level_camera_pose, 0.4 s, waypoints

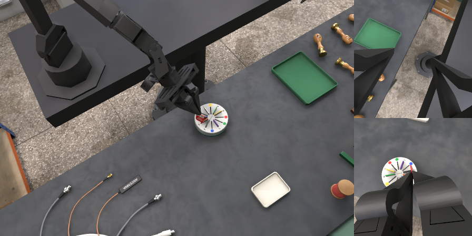R 7 647 354, 49 77 -42, -49 -15 -86, 1. L 295 564 679, -39 79 -47, -70 7 71, 66. Camera 1538, -6 89 46, 100 7 0
R502662338549577458451485414001 L574641420461579453430507571066

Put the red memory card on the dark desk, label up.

R496664322534576445452464420000
